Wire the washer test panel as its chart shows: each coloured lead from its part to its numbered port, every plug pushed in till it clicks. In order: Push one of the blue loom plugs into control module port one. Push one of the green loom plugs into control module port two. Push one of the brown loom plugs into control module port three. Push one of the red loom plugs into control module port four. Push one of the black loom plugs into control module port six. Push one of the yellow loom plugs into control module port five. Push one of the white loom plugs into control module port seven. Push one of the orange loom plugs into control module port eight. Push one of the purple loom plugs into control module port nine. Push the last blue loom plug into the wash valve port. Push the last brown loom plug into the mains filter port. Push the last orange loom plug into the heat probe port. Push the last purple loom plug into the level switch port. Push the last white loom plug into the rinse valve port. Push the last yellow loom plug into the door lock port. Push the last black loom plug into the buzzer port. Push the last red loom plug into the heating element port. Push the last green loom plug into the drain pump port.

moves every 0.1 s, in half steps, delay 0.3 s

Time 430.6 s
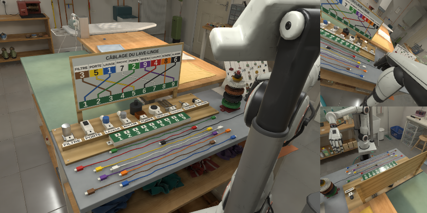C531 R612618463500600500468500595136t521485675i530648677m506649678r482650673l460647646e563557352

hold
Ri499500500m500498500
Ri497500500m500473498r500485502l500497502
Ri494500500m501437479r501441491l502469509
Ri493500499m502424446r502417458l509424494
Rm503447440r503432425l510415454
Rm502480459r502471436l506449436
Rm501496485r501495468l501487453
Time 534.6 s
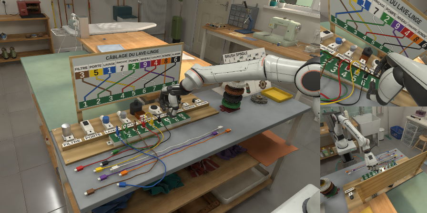C531 R520657501493600497452499588012t524543655i524591657m509561605r486557594l470555584e620561414

R610510513508496474500
R609512514508496474500
R609512514507498476500
R610514513505498474500
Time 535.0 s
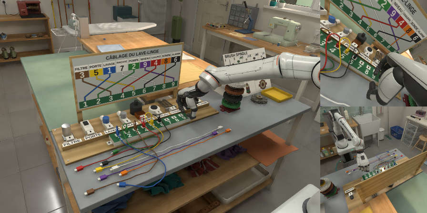C531 R542660504507600502450502587012t524543655i524591657m509561605r486557594l470555584e629556410

R606516511507496476500
R598526511505496477500
R588536510505498480500
R578546509507498482500
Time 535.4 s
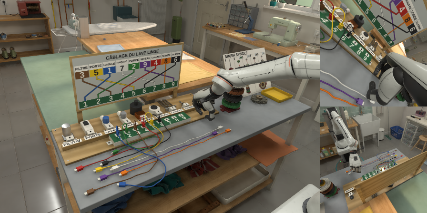C531 R569662507526596509449506586012t524543655i524591657m509561605r486557594l470555584e636552407

R569548506505498483500
R542532502504498490500
R516510501
hold
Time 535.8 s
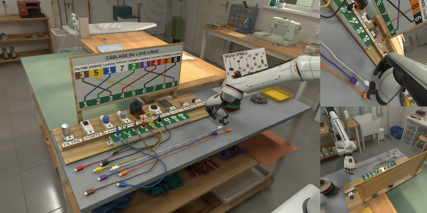C531 R588671510538591513448509585012t524543655i524591657m509561605r486557594l470555584e640551407

hold
R501500499
hold
R501502499
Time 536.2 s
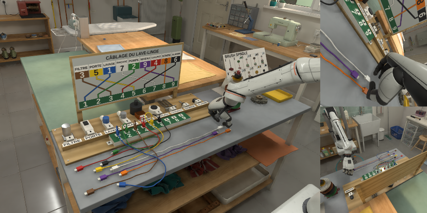C531 R592673510540590515447510584012t524543655i524591657m509561605r486557594l470555584e640551407

R504514499500494500500
R504528499500490500500
R504530499500492500500
R503524500t500502500i500497500
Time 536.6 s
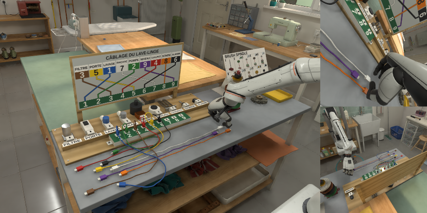C531 R592674510541590515447510584012t524543655i524591657m509561605r486557594l470555584e640551408

R501516499t500505500i501495500
R501508499i501495500
Ri501495500
Rt500502499i500495500
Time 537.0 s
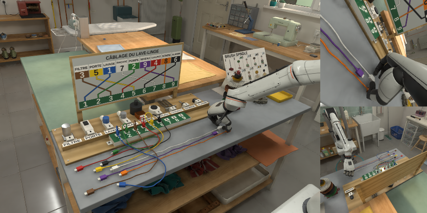C531 R592680510540590517443511581010t524544655i525590657m509561605r486557594l470555584e638552410

Rt500502499i500496500
Rt500503500i500496501
Rt500500499i500499500r500500499
Rt500502498i500497498m500501497r500500496l501500498
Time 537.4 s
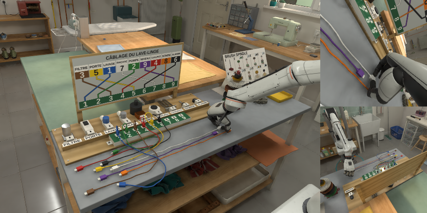C531 R592680510540590517443510582003t524548655i525583656m509561605r486557594l470555584e638553410

Rt501505497i501495497m500499495l501501496
Rm500500495r500500496
Rt501506498i501495498m500500495r500500496l501501496
Rm500500495r500500496l501501497
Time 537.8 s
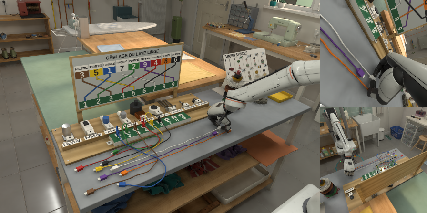C531 R592681510540590517443510582002t524549654i526582656m509562603r486557592l470556583e638553410

Rm500500496r500501496l500501497
R503484494m500500496r500501496l500501497
R504454487501500501500i501494498m500500496r500501496l500501497
R505432474504498504500i501495498m500500496r500501496l500501497
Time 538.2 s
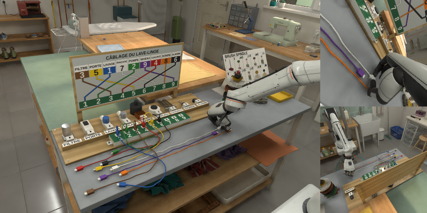C531 R592681510540590517443510582001t525550654i526582655m509562597r486557587l470557578e638553410

R511428455509496506500t500504499m500501497r499501497l500501497
R520458433509496506500t500505498m500502498r499501498
R530498418510496507500t500506498m500502498r499502498
R533532423509496506500i501494498
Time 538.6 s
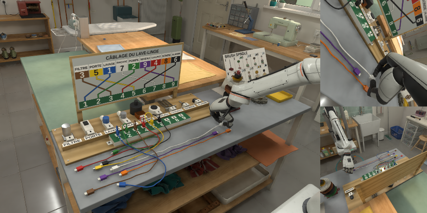C531 R593670506538590520442507581001t525550654i526582656m509562591r486558582l469559574e643550404

R529546444509496506500r500502499
R524548467506498506500
R518546476504498504500
R510538484504498499500t501505498
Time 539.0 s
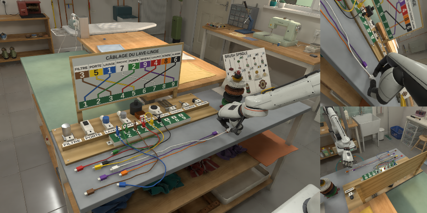C531 R598671491532590529439497579002t524550654i526582656m509564589r486560580l469559573e653546389

R501526493510500490500i501495498
R497516497519502474500
R496510496526504464500
R496510493529504461500
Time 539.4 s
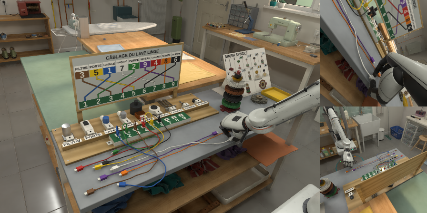C531 R601679486531590532438493578002t524550654i526581656m509564589r486561580l469559572e653546390

R496510493531504460500i501494497
R497512494531504460500t502506498i501493496
R497514494531504460500
R499514496531504457500i501493497
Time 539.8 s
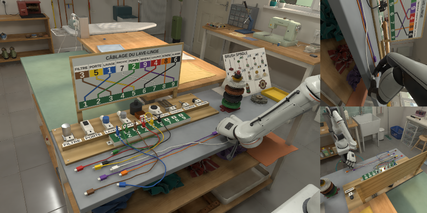C531 R601680487552570548438493578002t523550654i526582657m509564589r486561580l469559572e641548396

R499514496531504457500
R500514497531504460500
R503514497524504467500
R503510497514502480500
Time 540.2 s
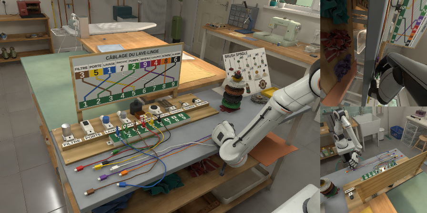C531 R601680487568544558438492578002t522550654i526582656m509564589r486561580l469559572e621557402

hold
hold
R506482500489500509500
R507456501480498520500t504512495i502488494m500500502r500500501l501500501
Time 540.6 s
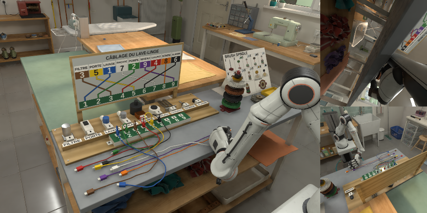C531 R601679486576518563438492578002t522550654i526582656m509564589r486561580l469559572e606568406

R497444503474498530500t504520490i504481489
R480448506469498537500t504524487i505478486m500500501
R461452512469498543500t504525487i505477486m500500499r499500499
R439460516467500546500l500500499
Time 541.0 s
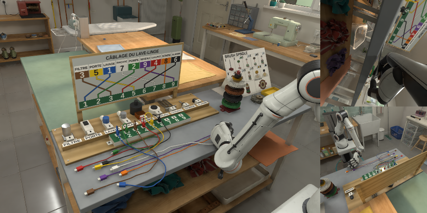C531 R601676486574528561438493578002t524550654i526581656m509564590r486561580l469559573e615561403

R424466518464500549500
R417464520464500551500m500500499r500501499
R420466519465500550500
R421468518467500549500
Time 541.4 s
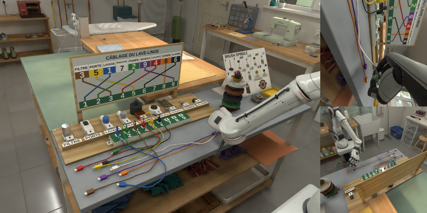C531 R592668488560562551439493579001t524550654i526582656m509564590r485560580l469559573e636550396

R428472517467500546500
R441478515472498540500
R448480513476498536500
R452482512478500531500
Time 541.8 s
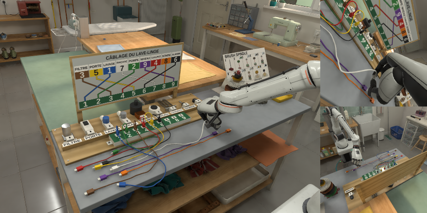C531 R569662491529592528443493582001t524550654i526582656m509564589r486561580l469559572e642548395

R454484513481500529500
R456488511482500527500
R458490509481500526500
R455490515481500526500t503524487
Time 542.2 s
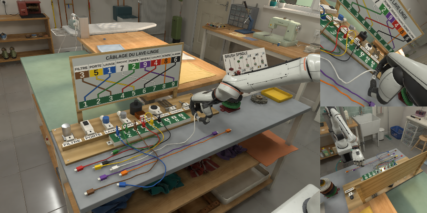C531 R556658494505599511445494583001t524550654i526582656m509564589r486561580l469559572e642548398

R445496522483500526500
R441504529486500520500
R442512533490500513500
R447518538
